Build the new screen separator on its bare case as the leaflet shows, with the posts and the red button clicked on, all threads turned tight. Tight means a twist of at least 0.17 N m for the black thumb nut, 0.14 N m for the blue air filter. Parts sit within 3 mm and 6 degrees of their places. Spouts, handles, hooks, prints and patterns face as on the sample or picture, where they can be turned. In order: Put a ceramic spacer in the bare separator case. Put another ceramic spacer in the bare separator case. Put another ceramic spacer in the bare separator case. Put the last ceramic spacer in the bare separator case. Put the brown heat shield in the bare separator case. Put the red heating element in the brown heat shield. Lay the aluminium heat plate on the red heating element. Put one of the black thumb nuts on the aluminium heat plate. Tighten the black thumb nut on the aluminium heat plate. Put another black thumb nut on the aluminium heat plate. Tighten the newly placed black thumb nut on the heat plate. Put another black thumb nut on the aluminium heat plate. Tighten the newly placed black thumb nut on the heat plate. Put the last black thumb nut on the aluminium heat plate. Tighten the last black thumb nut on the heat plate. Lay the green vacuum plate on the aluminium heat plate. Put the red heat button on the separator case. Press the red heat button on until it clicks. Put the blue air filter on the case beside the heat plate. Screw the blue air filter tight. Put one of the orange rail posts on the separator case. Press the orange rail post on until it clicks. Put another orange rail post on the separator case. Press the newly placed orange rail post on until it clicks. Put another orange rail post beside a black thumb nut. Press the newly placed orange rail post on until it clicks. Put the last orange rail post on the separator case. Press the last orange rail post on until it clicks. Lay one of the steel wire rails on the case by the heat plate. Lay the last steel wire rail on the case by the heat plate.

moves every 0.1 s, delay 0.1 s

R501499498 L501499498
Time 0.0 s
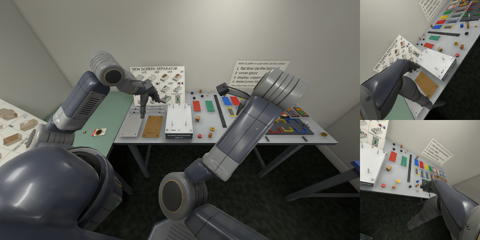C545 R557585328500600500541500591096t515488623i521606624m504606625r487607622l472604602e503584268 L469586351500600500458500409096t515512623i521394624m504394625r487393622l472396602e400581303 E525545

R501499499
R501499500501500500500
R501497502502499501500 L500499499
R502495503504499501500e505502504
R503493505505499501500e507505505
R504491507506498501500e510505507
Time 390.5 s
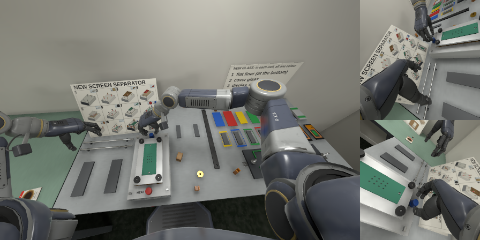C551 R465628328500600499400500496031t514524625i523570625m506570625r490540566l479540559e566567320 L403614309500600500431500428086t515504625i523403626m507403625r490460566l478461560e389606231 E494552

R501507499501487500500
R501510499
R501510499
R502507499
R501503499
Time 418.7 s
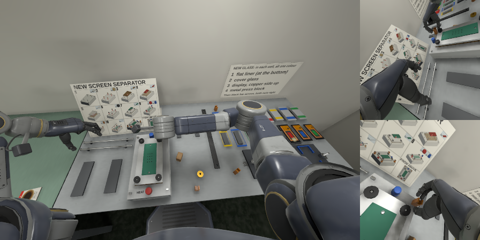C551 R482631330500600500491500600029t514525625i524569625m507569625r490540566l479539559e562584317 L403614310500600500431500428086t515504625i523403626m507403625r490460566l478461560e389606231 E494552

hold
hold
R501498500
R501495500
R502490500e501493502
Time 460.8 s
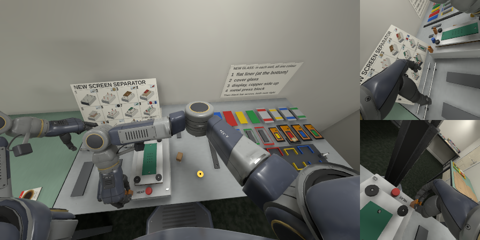C551 R453629264502600497517497402008t515533624i524557625m507556625r490543556l478542551e517579310 L403614310500600500431500428086t515504625i523403626m507403625r490460566l478461560e389606231 E494552

R502500499t500504499i500498499m500498499
Rt500499500i500501500m500501500
R501500500t500498500i500502500m500502500
R501499500t500497500i500504500m500503500
R501495500501500501500t500496500i500504500m500504500
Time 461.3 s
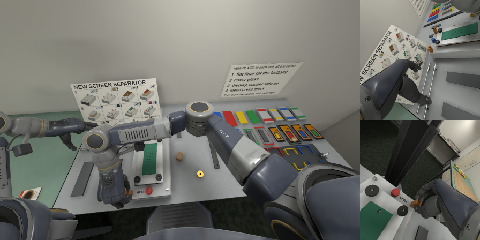C551 R453629264502600497517497402011t515532624i524558625m507557626r490543556l478542551e517579310 L403614310500600500431500428086t515504625i523403626m507403625r490460566l478461560e389606231 E494552

R501490500502500501500t500494500i500506500m500509499r500498504l501498503
R501487500502500501500t500498501m500507500r500499503l501497504
R501487500t500499500i500504500r500498507l500499504e500490502
R501492500t500501500i500502501r500499504l500499502
R501497500l500500502
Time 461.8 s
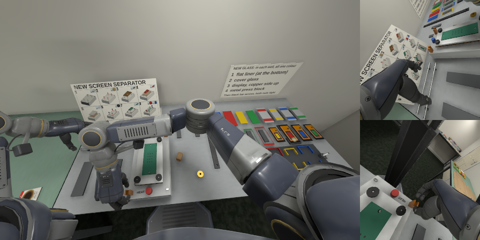C551 R453624264500600499517499402025t515526625i524566625m507566625r490541560l478540554e517576311 L403614310500600500431500428086t515504625i523403626m507403625r490460566l478461560e389606231 E494552

Rr500500502
Rr500500502l500500502
Rt500504500i500495500m500495500r500500503l501499504
R501500499501500501500t500510500i500494500m500494500
Rt500505500i500494500m500494500
R501500499t500504500i500494500m500494500
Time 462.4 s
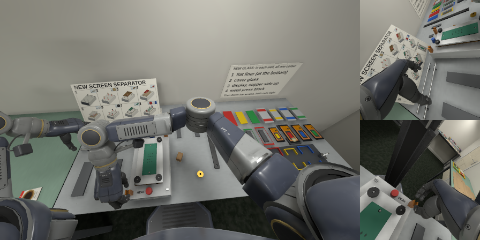C551 R453624264500600500517500402017t515531624i524563626m507563626r490540565l479539559e518575311 L403615310500600500431500428086t515504625i523403626m507403625r490460566l478461560e389606231 E494552

Rt500503499i499497499m500497499
R501501499t502519493i498490496m499491495r500500498l500501498
Rt500503499i499497499m499497499r499500500l500500499
Rt501512495i499492498m499493497r500500499l500500498
R501500499t501513494i499492497m500493497r500500497l501500497
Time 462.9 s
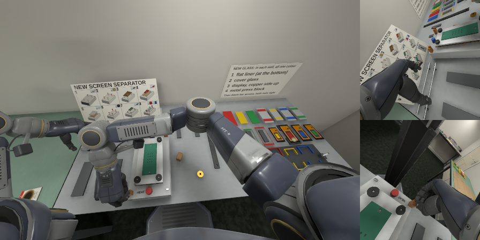C551 R453624264500600500517500402000t516544621i523554624m506553623r490540565l479539559e518575311 L403615310500600500431500428086t515504625i523403626m507403625r490460566l478461560e389606231 E494552

Rt499494503i501503501m501504502r500500501l500500501
R501501499t500493503i500503501m500504502r500500501
R501503499t499493503i500504501m500505502r500500503
R501506499m500502501
R501507499
